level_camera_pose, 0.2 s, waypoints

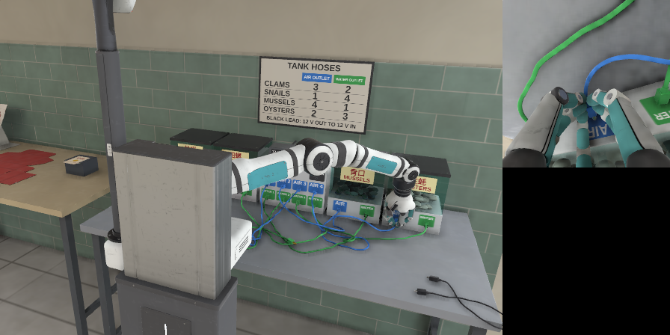R 582 707 1369, 9 96 25, 5 -26 96, 12, tips 0 -12 145, 11 -2 144, 12 10 146, -13 6 144, -6 -4 141. Base. Camera 751, 1 34 94, 100 -2 0
R646677592509596525505474596012t500500500i500500500m500500500r500500500l500500500 B500500500

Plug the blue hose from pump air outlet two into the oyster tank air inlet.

R646675593512594532505468595000t500512492i482503488m484484486r517489488l511505492
